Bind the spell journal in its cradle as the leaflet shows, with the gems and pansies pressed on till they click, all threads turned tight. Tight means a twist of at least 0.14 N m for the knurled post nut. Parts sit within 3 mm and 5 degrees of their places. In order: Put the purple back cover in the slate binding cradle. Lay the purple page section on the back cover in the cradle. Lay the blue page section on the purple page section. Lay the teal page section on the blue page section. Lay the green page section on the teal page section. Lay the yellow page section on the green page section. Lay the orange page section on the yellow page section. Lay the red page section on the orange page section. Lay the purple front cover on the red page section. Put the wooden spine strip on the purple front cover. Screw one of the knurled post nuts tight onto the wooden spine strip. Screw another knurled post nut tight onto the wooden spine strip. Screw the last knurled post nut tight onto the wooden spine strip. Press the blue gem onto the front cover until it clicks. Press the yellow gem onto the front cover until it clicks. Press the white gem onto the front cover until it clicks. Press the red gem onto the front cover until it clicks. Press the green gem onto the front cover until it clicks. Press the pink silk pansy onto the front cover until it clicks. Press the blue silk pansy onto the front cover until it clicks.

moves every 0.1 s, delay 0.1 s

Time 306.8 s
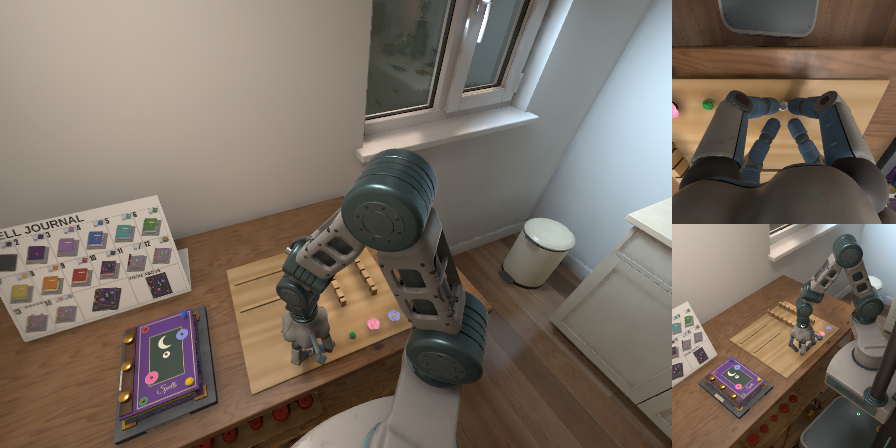C543 R484684341500600500407500537023t500479657i520500657m500521657r479500657e518557326

hold
hold
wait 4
R500508501
R500515501
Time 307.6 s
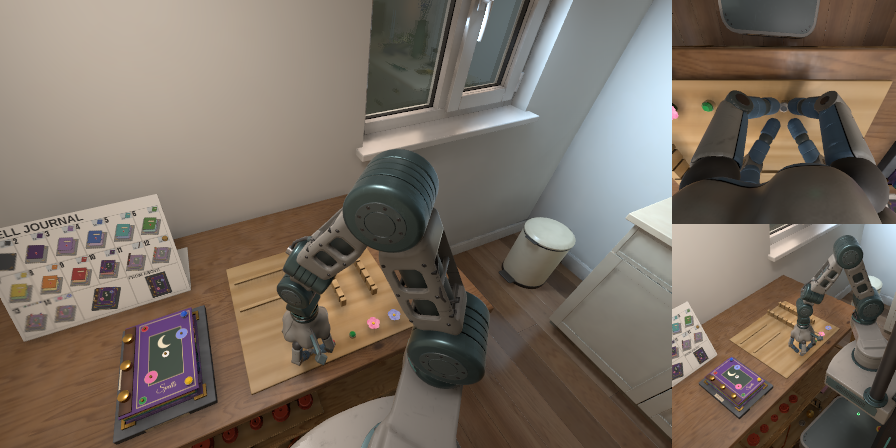C543 R484684341500600500407500537023t500479657i520500657m500521657r479500657e516557327

R500516501
R500511500
hold
hold
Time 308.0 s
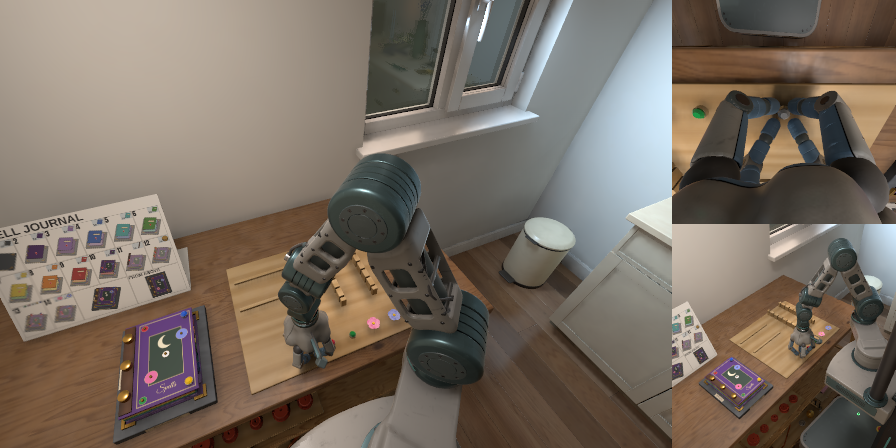C543 R484690341500600500407500537023t500479657i520500657m500521657r479500657e513560329

Rt500504501i496500501m500496501r504500501
hold
Rt500505500i495500500m500496500r504500500
Rt500506500i494500500m500494500r506500500
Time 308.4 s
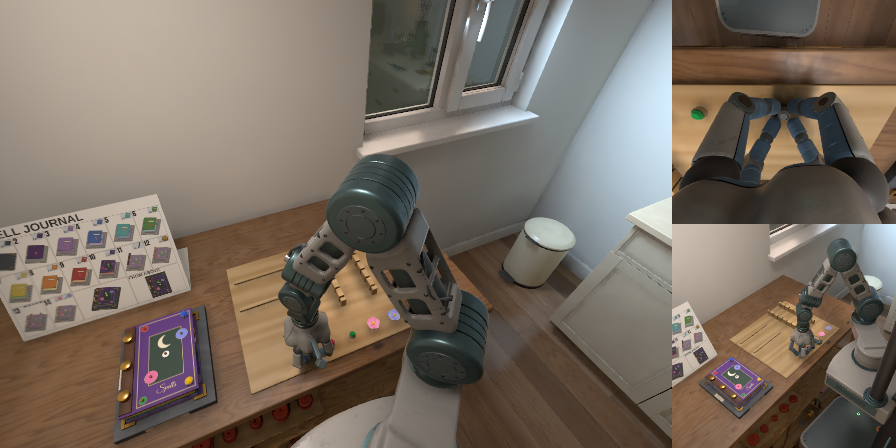C543 R484690341500600500407500537017t500482658i519500658m500518658r482500658e513560329

Rt500506500i493500499m500494500r506500500
Rt500500499i493500499m500499499r501500499
Rt500503498i496500498m500496498r504500498
Rt500504498i496500498m500495498
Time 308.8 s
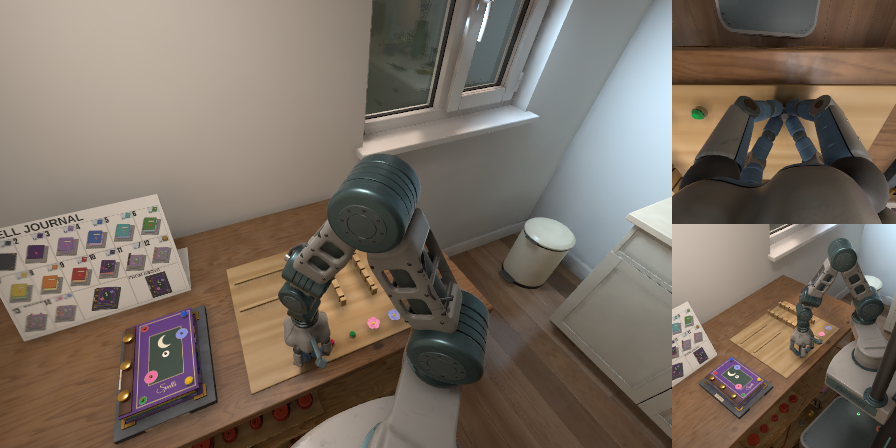C543 R484690341500600500407500537013t500484658i516500659m500517658r484500658e513560329

Rm500495498
hold
Ri496500498
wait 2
R500500501
R500495501
R498481501
R496467500
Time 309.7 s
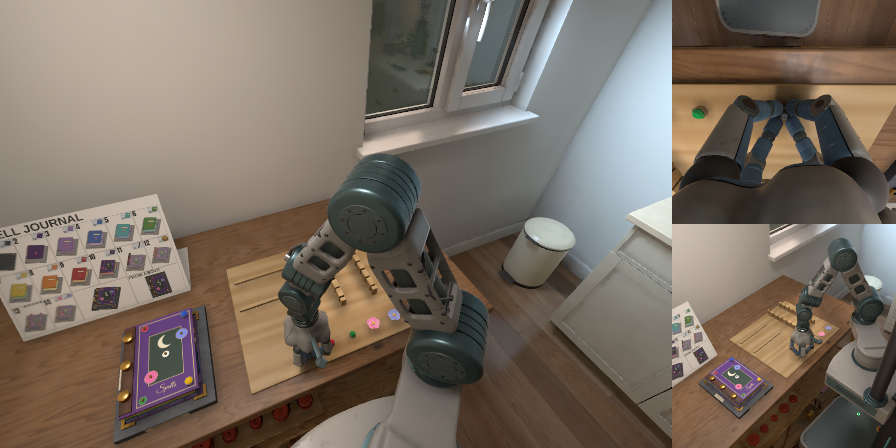C543 R484688341500600500407500537013t500485658i516500658m500516658r484500658e515558327

R493461499
R490464499
R477474498
R464484497
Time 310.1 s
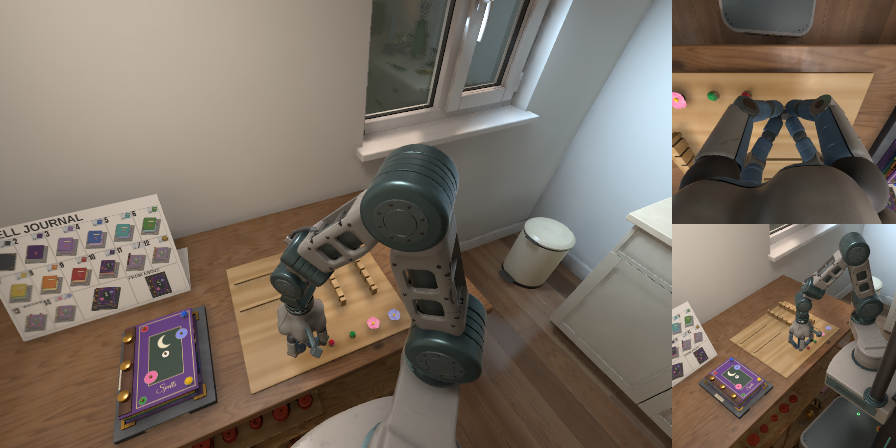C543 R481675341500600500407500537013t500485658i516500658m500516658r484500658e523553323

R452493497
R447498496
R444500496
R444500496
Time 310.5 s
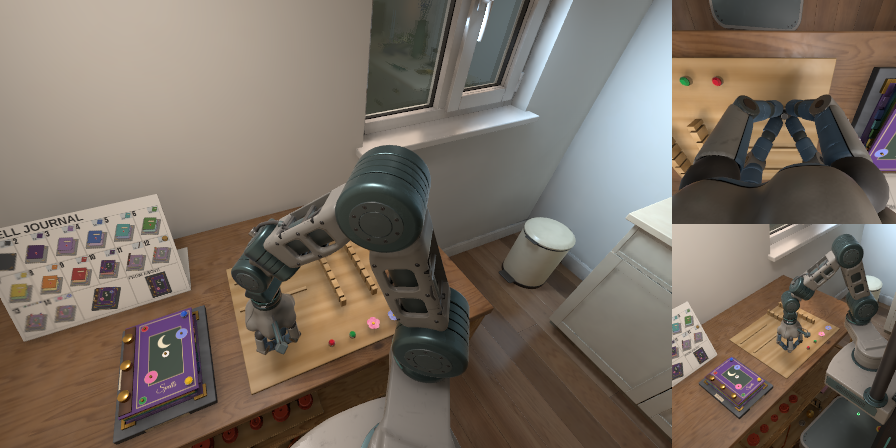C543 R464671340500600500407500537013t500485658i516500658m500516658r484500658e513555324

R444500496500500501500e461515503
R445500495e461517502
R445500495
R444501495
